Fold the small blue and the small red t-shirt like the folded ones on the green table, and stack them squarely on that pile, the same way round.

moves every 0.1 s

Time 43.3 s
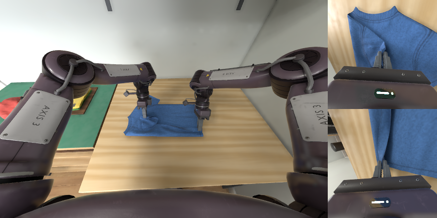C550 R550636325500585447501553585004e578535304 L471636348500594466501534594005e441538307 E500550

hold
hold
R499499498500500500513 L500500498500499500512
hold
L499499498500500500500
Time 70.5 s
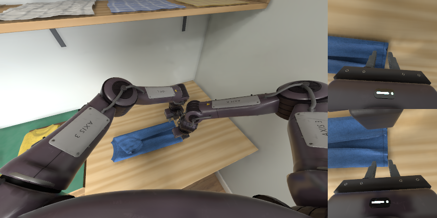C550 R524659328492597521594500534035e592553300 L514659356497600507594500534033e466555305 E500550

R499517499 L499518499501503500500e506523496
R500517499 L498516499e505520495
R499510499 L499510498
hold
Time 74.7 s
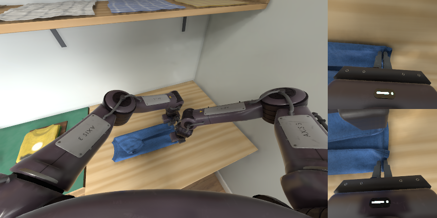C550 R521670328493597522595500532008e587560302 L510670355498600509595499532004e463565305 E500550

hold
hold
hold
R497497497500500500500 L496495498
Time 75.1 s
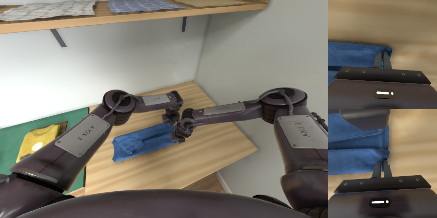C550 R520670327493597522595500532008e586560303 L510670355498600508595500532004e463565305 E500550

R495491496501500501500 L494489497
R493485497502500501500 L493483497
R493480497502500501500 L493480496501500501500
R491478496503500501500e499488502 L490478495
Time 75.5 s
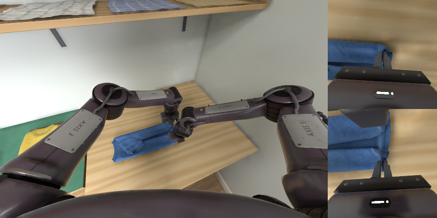C550 R518663326491597524595501532008e588558302 L508663353497600509595500532004e458560306 E500550

R489479495503500500500 L489478495
R486479494503500500500 L486479495501500500500
R484480494503500501500 L483480495
R480481493503499501500 L480480494502500499500
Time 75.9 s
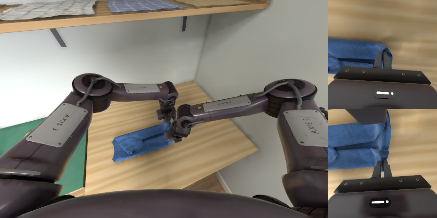C550 R512654324490595529595500533008e585553303 L501654352497599511595500532004e449553308 E500550

R477481492503499501500 L477480492503500499500
R474481490504499500500 L473482490503500499500
R471482489504499500500e472493509 L471483489502500499500
R469485488504499501500e470493509 L469485489502499499500
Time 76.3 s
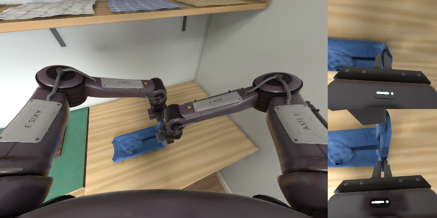C550 R500646320489593534594499534008e576551307 L490646348498599515595497532004e433547308 E500550

R468488489504499501500 L468488489503500499500
R470492489503499501500 L470491489503500499500
R472494490503499500500 L472494489503500499500
R473495490504498500500e472509502 L473495490503500499500
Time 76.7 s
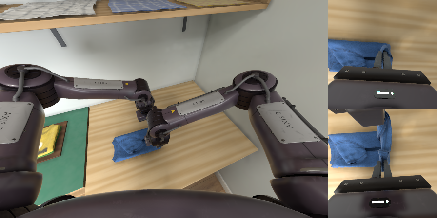C550 R487643315487591538593498536008e563551309 L477642344500598520594493532004e417544303 E500550

R474496490504498501500e480520501 L474496491503500499500
R476497491503499501500e483529498 L476497491503500499500
R478497492503499501500e484531496 L478497491503499499500
R480498492e485528495 L481498492502499499500
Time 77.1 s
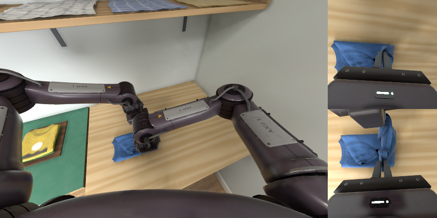C550 R477642312485590542593498537008e554561308 L466641340502597524594490533004e405542297 E500550

R483498493502499500500e485522495 L483499493502500499500
R486499494502499500500e487514496 L485499495
R488500495502499501500 L488499495501500499500
R493500497 L494499497
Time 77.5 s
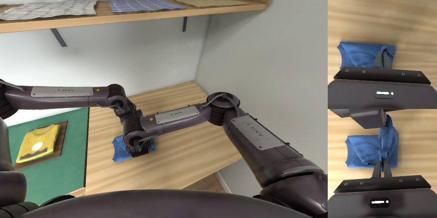C550 R470642310485588544592497539008e548568307 L460641338504596526594488532004e398543291 E500550

hold
hold
hold
hold
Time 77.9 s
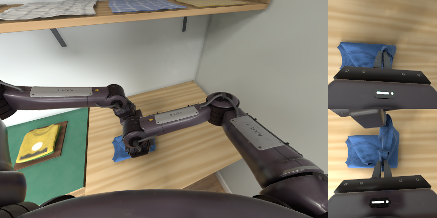C550 R470642310484588544592497539008e547568307 L460641338504596526594488532004e397543291 E500550

hold
L501499498
R501499499 L503500498
hold
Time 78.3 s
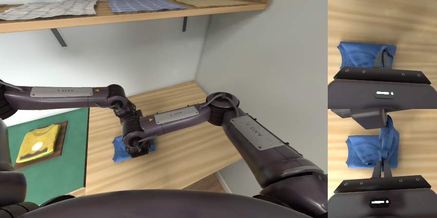C550 R470642310484588544592497539008e547568307 L460642338504596526594488532004e397543291 E500550

hold
R501499499
hold
R501499499 L501499499
R502499501 L502499501 B498500501
R504499503500501500500 L504499504 B496501502
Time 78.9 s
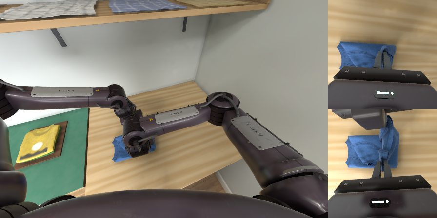C550 R470642310484588544592497539008e548568306 L461642338504596526594488532004e398543291 E500550

R505498505 L506499506501501500500 B493501504
R506498508500501500500 L507499509 B491501505
R507499510500502500500 L508499511500501500500e513497509 B489502506
R508500512 L510499513500502500500e513498509 B488502507
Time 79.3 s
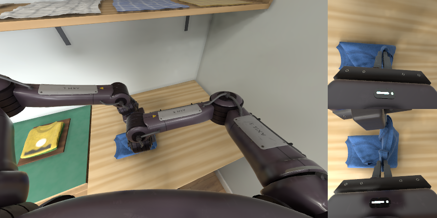C550 R473641314485588544593497537008e550568307 L463642343504596526594488531004e401542294 E500550

R509500514501502500500 L510498514 B487502508
R509499515 L511499515500502500500 B486502509
R510499515500502500500 L511499515 B485503509
R510499515 L511499515500501500500 B485503508
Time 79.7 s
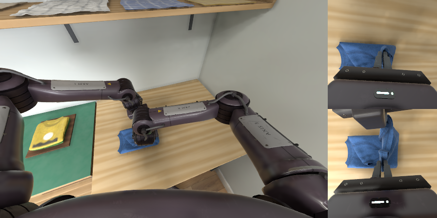C550 R476642320487588545594497535008e555567307 L467641349505596526595488528004e406542296 E500550

R509499514500501500500 L511499514500502500500 B486502508
R509499513500502500500 L511499513 B487502508
R509499512 L510499512501501500500 B488502507
R507499510 L508499511501501500500 B490502505
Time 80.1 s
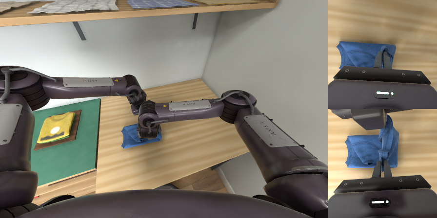C550 R480642328488588545595497532008e559567308 L472641356505596526596488526004e412543301 E500550

R505499507501501500500 L506499508500501500500 B492501505
R504499505 L505499505500501500500 B494501504
R503499503 L503500503 B496501502
R502499501 L503499501
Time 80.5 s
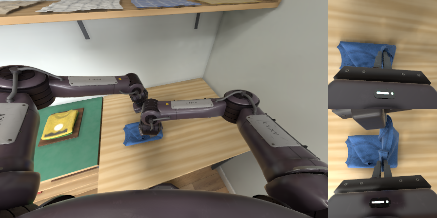C550 R481641331488588546595496531008e561566308 L473641359506596526596487525004e414544302 E500550

R503499501 L504499501 B499501501
R506500502500501500500 L506499503 B498502503
R509499504 L509500504500501500500 B496504505
R511499505500501500500 L512499505500502500500 B494505507
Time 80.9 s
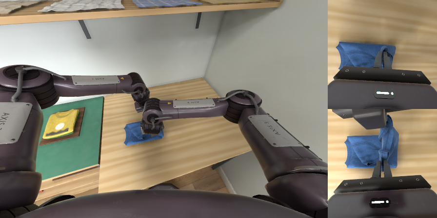C550 R483642332489588546595496530008e563566307 L476642361506596526596488524004e416544302 E500550

R513499506500502500500e513496500 L515498506500502500500 B492507508
R516499507500502500500 L517498508500502500500 B491508509
R518499509500502500500 L520499510501502500500 B490509510
R519499511500502500500 L522500511501502500500 B489509511
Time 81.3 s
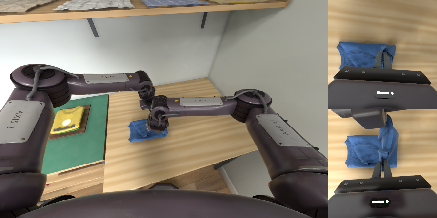C550 R490641336490588546596497527008e569565307 L483641365507596526597488521004e424545305 E500550

R520499511500502500500 L523499511500502500500 B488510512
R520499510500503500500 L523499511500502500500 B488510512
R520499510 L523499510500503500500e529502504 B489510512
R520499510500502500500e517496496 L522499510500503500500 B489509512
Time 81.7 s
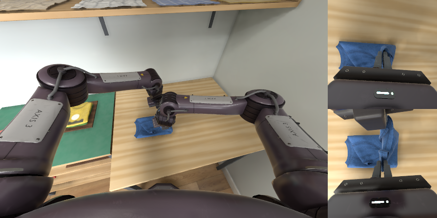C550 R499641341492588546597497524008e577564305 L493641371507596525598488518004e436546308 E500550

R520499510500503500500 L522498510501502500500 B489509512
R518499509 L520499508501502500500 B490509510
R516500506500502500500 L517499507 B492508509
R513499506 L515499507500501500500 B493507508
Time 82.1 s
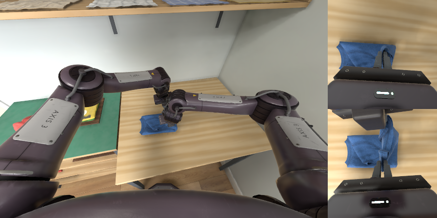C550 R507641346493588546598497521008e583563303 L502641375508596526598488515004e446547309 E500550

R511500505500501500500 L512500505500501500500 B494505507
R509499503 L509500503500501500500 B495504505
R506499501501501500500 L505499501 B497502503
hold
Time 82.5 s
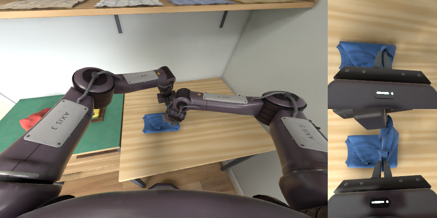C550 R511641348494588547598497519008e586563302 L506641377508596525598488513004e452549308 E500550

R500500499500500500500 L500499499
hold
R499499499
hold
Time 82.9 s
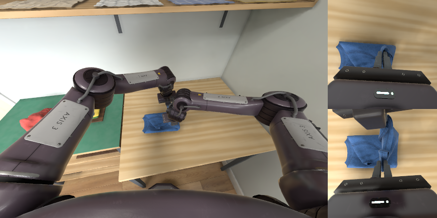C550 R511642347494588547598497519008e586563302 L507642377508596525598488513004e452549308 E500550

hold
hold
hold
hold
R494501498500500499500 L494501498500500499500
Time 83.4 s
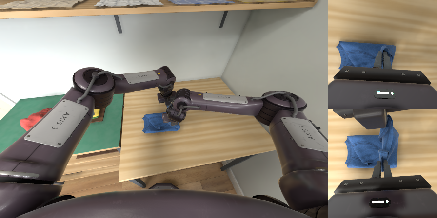C550 R511642347494588547598497519008e586563302 L507641377508596525598488513004e452549308 E500550

R488502497 L488502497500500498500
R483504497501501498500 L482503496499500497500
R480505497501501497500 L479505495499501496500
R478507496500501497500 L477507495499501496500
